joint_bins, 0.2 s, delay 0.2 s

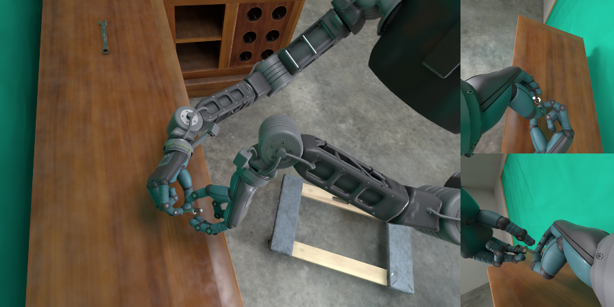R joints 38 13 -14 67 -86 39 154, 736 -96 1056, 26 87 -42, 82 3 58, 0, tips 18 35 106, 20 50 107, 6 45 63, -10 43 56. L joints 73 0 -64 64 32 -84 157, 709 -85 1079, 58 -58 -57, -21 -78 59, 30, tips 15 -24 125, 24 -69 125, 7 -69 125, -10 -40 66. Torso joints 376. Base. Camera 827 66 1629, -40 -33 -85, -78 62 13

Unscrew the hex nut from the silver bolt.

128 128 128 128 128 128 129 0 128 128 128 128 128 128 128 128 128 128 128 128 134 147 98 149 90 161 103 79 128 128 128 128 128 128 128 128 128 128 128 128 127 128 128 128
